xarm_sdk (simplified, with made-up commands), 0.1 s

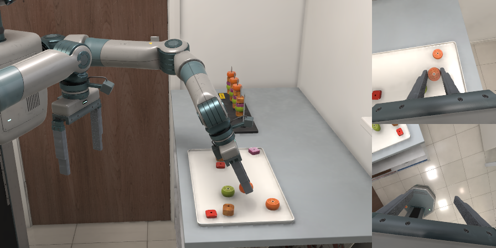R 486 -193 1075, 0 0 -100, 0 -100 0, 128. L 819 141 892, 37 19 -91, 46 -89 0, 41. Base. Camera 1161 -1058 1644, -37 83 -41, 91 41 0
right.set_servo_cartesian([485.9, -193.2, 1074.8, -179.9, 0.1, 0.0])
right.set_gripper_position(850)
left.set_servo_cartesian([819.5, 140.9, 891.5, 179.7, -24.7, 27.6])
left.set_gripper_position(269)
base.move(0.0, 0.0, 0.0)

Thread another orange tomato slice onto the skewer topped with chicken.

right.set_servo_cartesian([485.9, -192.1, 1075.0, -180.0, 0.1, 0.0])
left.set_servo_cartesian([786.4, 206.0, 916.6, 180.1, -23.9, 27.5])
left.set_gripper_position(263)
